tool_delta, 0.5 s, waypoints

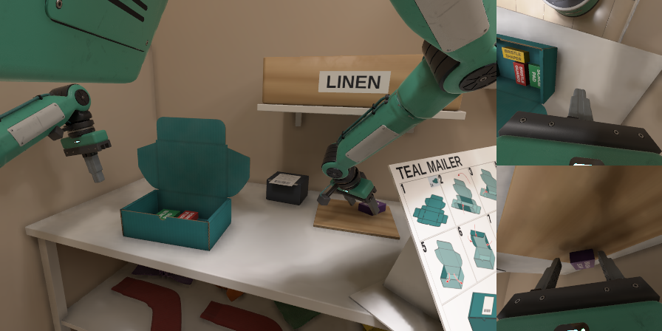R 347 338 818, 55 74 38, -57 -1 82, 69. L -400 245 762, 21 98 3, -94 20 26, 0. Base. Camera 377, 0 26 97, 100 -2 0

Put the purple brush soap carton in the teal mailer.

R469502535500500499497 L500500500500500500502 B500500500
